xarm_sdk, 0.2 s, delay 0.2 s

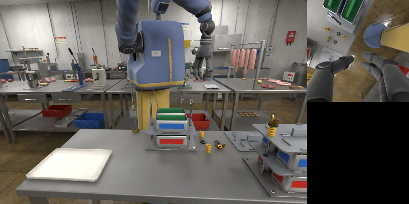R 449 137 336, -4 -1 -100, -100 -8 4, 22, tips 0 -23 176, 15 22 178, -15 22 178. Base. Camera 1241 -381 485, -92 25 -31, 27 96 -2
arm.set_servo_cartesian([448.6, 136.9, 335.8, 177.5, -0.7, -85.6])
arm.set_gripper_position(125)
arm.move_thumb(0.0, -23.1, 176.0)
arm.move_index(15.2, 21.9, 177.8)
arm.move_middle(-15.2, 21.8, 177.7)
base.move(0.0, 0.0, 0.0)

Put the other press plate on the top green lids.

arm.set_servo_cartesian([477.1, 162.4, 326.3, 177.5, -0.6, -86.6])
arm.move_thumb(0.0, -23.2, 176.0)
arm.move_index(15.2, 21.3, 177.8)
arm.move_middle(-15.2, 21.3, 177.7)
base.move(0.0, 0.1, 0.0)
